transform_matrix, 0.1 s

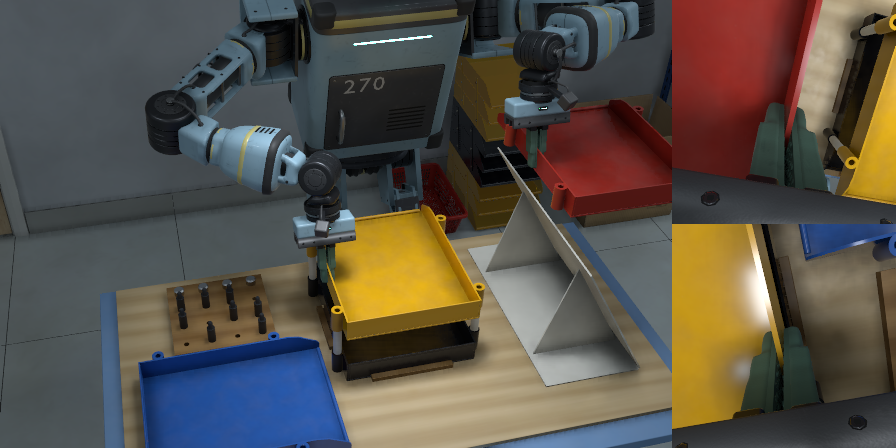R 504 -229 139, 26 0 -97, 0 -100 0, 3. L 497 177 337, 26 0 -97, 0 -100 0, 3. Base. Camera 1759 -515 1240, -77 19 -60, 23 97 0
right matrix: 0.966 -0.001 0.259 0.504 -0.002 -1.000 0.002 -0.229 0.259 -0.003 -0.966 0.139; gripper: 0.003
left matrix: 0.966 0.000 0.257 0.497 0.001 -1.000 -0.003 0.177 0.257 0.003 -0.966 0.337; gripper: 0.003
base: 0.000 0.000 0.000

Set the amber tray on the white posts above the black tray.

right matrix: 0.966 0.001 0.259 0.503 -0.002 -1.000 0.009 -0.229 0.259 -0.009 -0.966 0.139; gripper: 0.000
left matrix: 0.966 0.000 0.258 0.497 -0.002 -1.000 0.009 0.177 0.258 -0.010 -0.966 0.338; gripper: 0.000
